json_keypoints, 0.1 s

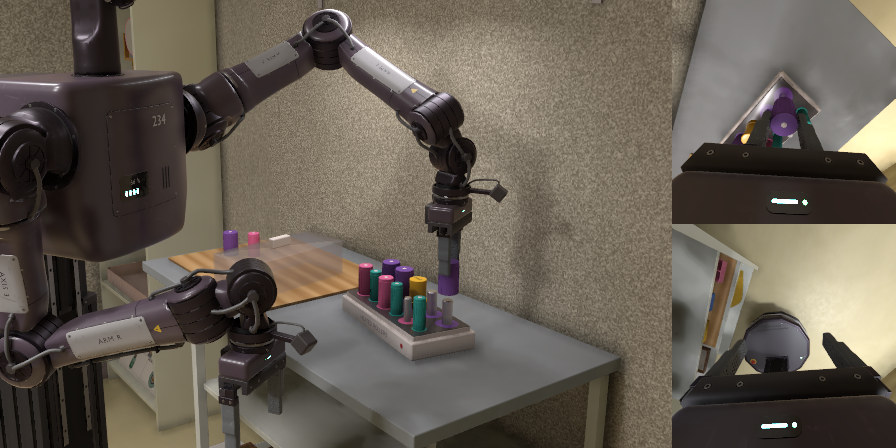R 376 -92 39, 0 0 -100, 0 -100 0, 110. L 518 381 161, 0 0 -100, -5 -100 0, 37. Base. Camera 917 -984 605, -40 88 -25, 91 42 0
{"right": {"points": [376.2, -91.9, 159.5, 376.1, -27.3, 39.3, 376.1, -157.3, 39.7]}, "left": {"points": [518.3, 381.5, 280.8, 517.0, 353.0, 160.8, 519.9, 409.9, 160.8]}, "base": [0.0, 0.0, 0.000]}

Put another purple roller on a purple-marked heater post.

{"right": {"points": [376.8, -92.2, 159.3, 376.5, -27.4, 39.2, 376.5, -157.4, 39.4]}, "left": {"points": [518.8, 381.6, 278.7, 517.6, 358.0, 158.7, 520.0, 405.3, 158.7]}}
